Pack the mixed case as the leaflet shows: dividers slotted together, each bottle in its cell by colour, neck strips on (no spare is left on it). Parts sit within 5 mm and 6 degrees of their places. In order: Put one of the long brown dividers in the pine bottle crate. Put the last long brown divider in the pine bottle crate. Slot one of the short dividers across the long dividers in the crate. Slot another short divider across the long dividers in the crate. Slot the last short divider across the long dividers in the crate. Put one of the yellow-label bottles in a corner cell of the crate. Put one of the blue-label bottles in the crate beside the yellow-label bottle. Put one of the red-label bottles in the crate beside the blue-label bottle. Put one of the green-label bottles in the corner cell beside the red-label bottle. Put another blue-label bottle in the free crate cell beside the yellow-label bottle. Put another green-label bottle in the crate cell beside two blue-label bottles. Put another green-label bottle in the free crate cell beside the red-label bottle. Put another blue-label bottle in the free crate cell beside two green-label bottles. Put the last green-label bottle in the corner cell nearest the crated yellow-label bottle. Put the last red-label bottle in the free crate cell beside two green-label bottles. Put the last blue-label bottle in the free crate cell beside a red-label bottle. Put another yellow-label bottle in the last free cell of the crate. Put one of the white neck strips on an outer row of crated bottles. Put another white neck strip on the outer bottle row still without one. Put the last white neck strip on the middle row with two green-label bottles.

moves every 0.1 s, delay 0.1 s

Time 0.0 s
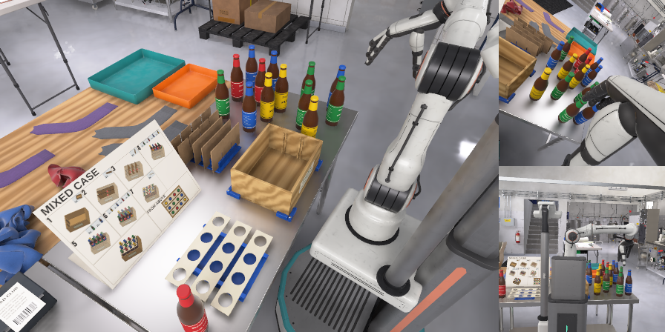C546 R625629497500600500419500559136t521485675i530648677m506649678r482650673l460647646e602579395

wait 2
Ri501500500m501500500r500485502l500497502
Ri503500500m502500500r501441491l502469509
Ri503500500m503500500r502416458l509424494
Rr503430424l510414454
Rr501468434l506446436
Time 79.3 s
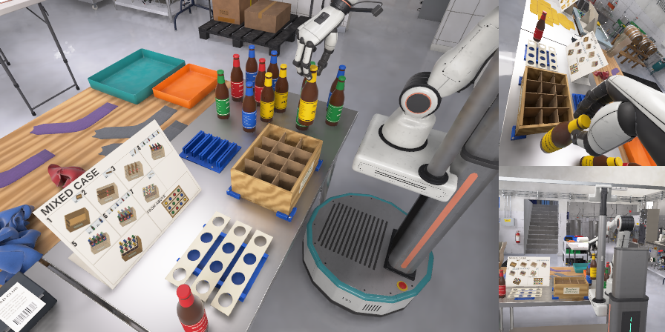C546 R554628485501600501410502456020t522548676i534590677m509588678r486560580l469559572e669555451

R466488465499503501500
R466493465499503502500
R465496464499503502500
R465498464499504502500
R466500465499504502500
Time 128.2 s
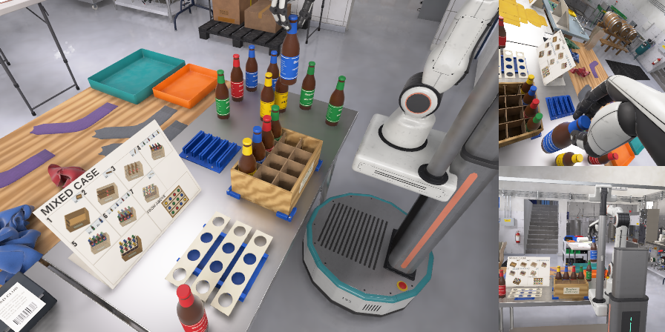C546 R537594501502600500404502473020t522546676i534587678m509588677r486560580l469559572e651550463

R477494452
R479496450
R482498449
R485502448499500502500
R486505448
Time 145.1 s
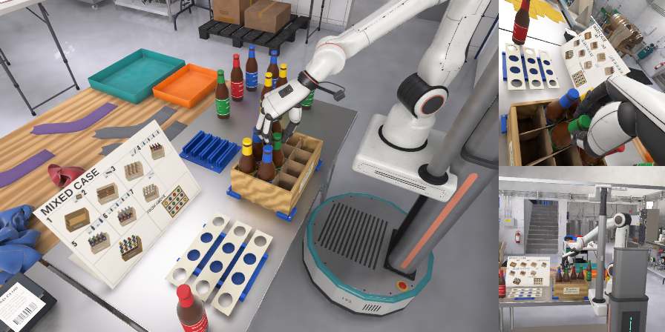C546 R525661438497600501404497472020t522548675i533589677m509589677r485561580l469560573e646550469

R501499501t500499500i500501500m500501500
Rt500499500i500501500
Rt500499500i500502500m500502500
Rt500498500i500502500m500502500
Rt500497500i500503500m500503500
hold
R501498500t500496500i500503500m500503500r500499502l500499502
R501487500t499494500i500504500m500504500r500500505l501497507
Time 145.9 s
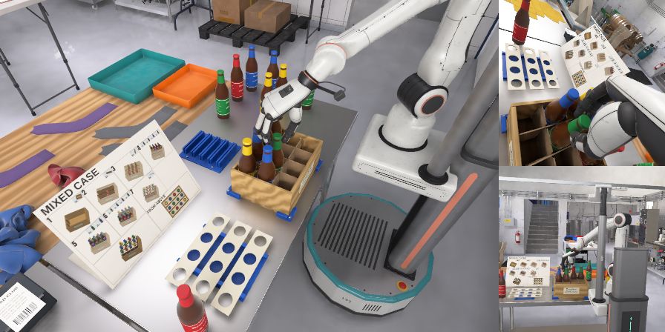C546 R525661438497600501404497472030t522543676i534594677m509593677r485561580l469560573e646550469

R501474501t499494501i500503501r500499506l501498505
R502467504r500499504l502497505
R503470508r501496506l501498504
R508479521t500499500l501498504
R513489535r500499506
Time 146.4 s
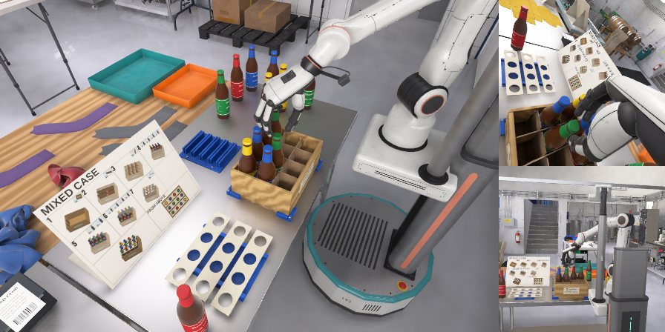C546 R525649439496600501404497472040t521536677i534598678m509597677r486559587l470555580e653550470

R517496545r500500503l500500502
R518499548500500499500r500500503l500501502
R519501550
R519502550
R519502551
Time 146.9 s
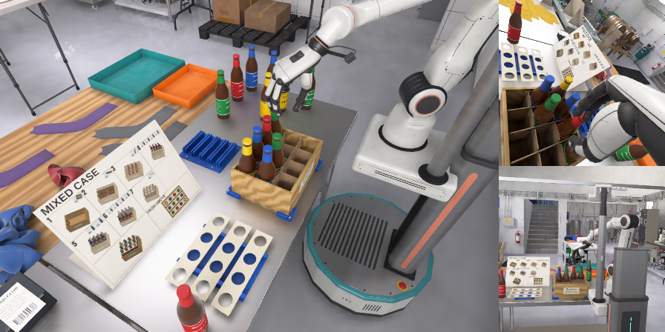C546 R534646462496600500404496472041t521535676i534597678m509597677r486557593l470555584e664552465

R519502551
R518502550501500498500
R518502550
R518502551
R519502551
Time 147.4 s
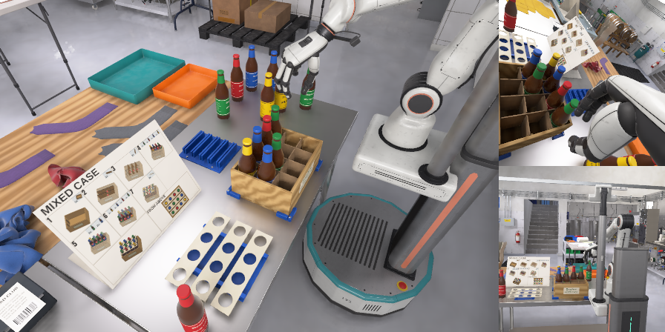C546 R543647486496600499404496472041t521535676i534597678m509597677r486557594l470555584e662552457

R519502550
R519502551501501497500
R519502550
R518502549501500498500
R519502551
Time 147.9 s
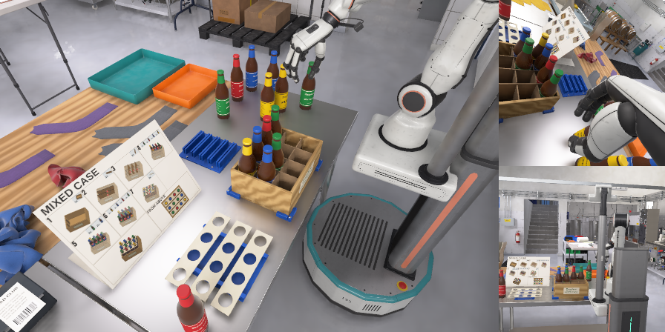C546 R554647515498600499404497473041t521535676i534597678m509597677r486557594l470555584e651550458

R519503551501500498500
R519503550
R519502550
R519502550
R518502547
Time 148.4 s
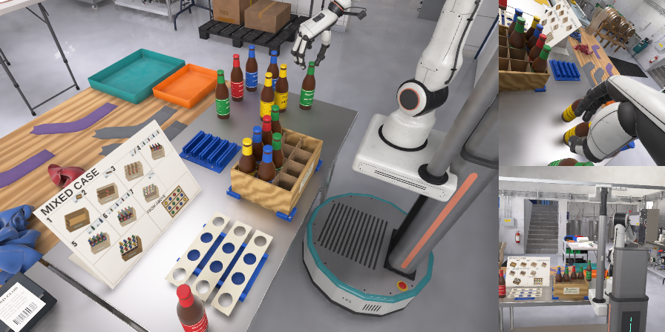C546 R564648542498600499404498472041t521535676i534597678m509597677r486557594l470555584e640550472

R515502539501500498500
R511501529
R507501516
hold
hold
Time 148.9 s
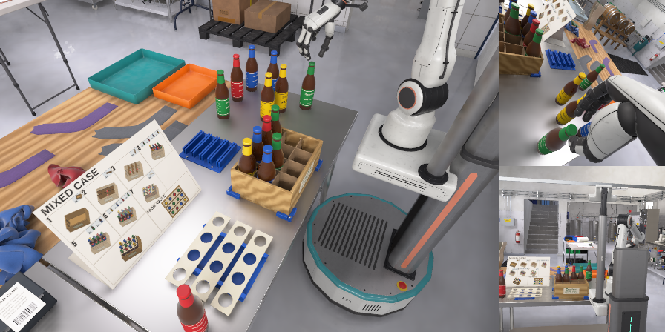C546 R570648560499600499404499472041t521535676i534597678m509597677r486557594l470555584e636551485

hold
hold
hold
R500499499
R500499498
hold
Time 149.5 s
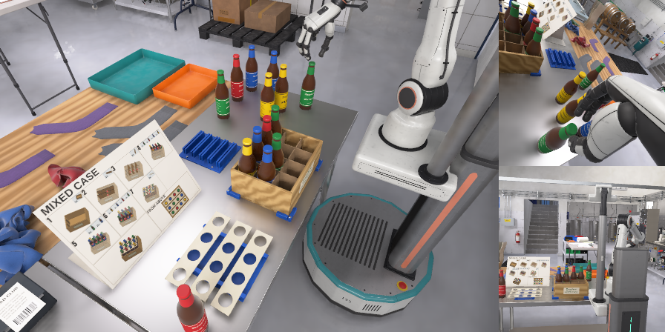C546 R571648561500600500404500472041t521535676i534597678m509597677r486557594l470555584e636551485

hold
hold
R499509500
R499519500t500502500i500496499m500498500
R499524500i500497499m500499500
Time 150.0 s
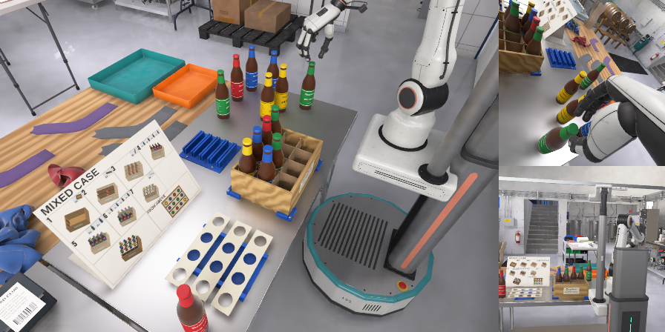C546 R570651560500600500404500472041t521535676i534597678m509597677r486557594l470555584e636551485

R500524499t501511498i499494499m500496499r499501497l501500498
R501522499t500503500i500499500m500498500r499500500l501500500
R501518500t500507499i500497500m500497500r500500499l500500499
R501510499t499497501i501501501m500500501r500500502l500500501
R500502499t500503500i500498500m500498500r500501500
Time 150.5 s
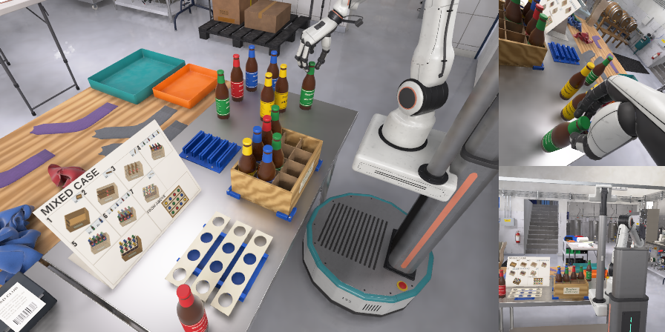C546 R570662560500600500404500472030t522542676i533592678m509594677r486557593l470555584e634553490

Rt500496501i500502500m500501500r500500501
Rt500500501i500497500m500498500
Rt500503500i500496500m500496500
Rt500505500
Rt500505500i500495500m500496500
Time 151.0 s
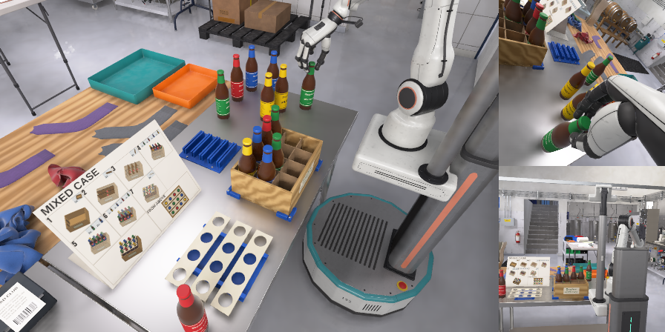C546 R570663560500600500404500472028t522542677i534590678m509591678r486557594l470555584e634553490

Rt500505499i499498499m500498499
Rt501517495i498492498m500492497r500501497l501501497
Rt503529489i498487495m499487494r500500496l501501496
Rt503532488i498484495m499485494r500500496
Ri498483494m499484493r500500496l501501496
Rr500500496
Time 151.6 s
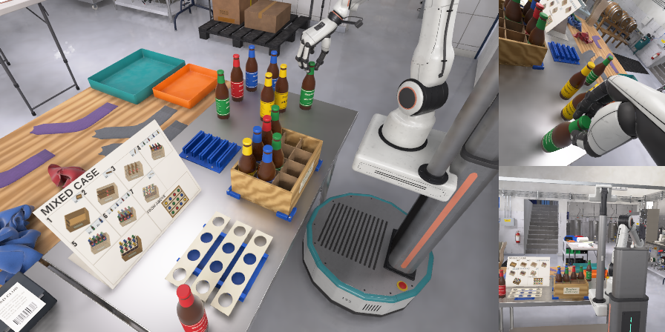C546 R570663560500600500404500472021t522547676i534587678m509589677r486557590l470557580e634553490

Ri497484495r500501496l500501497
R500495500t503531489r500501496l500501497
R500489500
R500476500r499501496l500501497
R501464499
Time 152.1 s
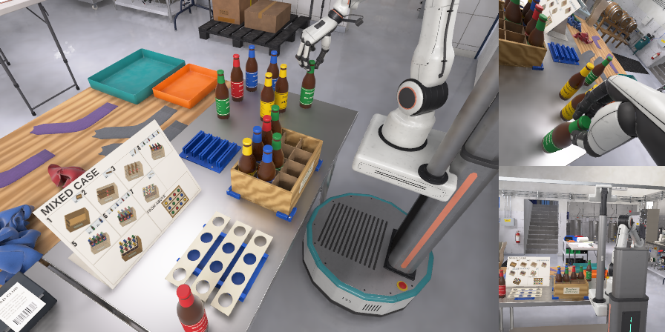C546 R570662561500600500404500472020t521547676i534587678m509589677r486558584l470558576e634553489

R501461499r499501497l500501497
R500465499
R500480499r500502498
hold
hold
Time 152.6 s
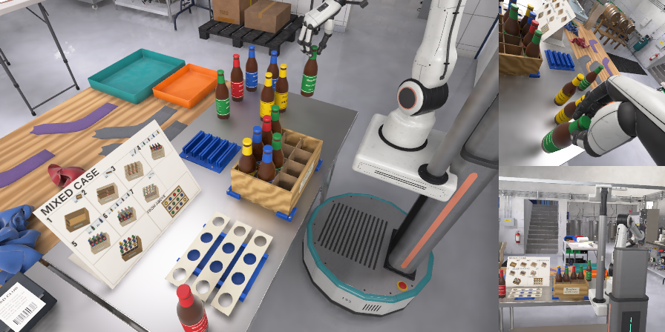C546 R570645560500600500404500472020t521547676i534587678m509589677r486560580l469559572e636551483

hold
R499494487
R498490473
R496487461500500500500
R495486454
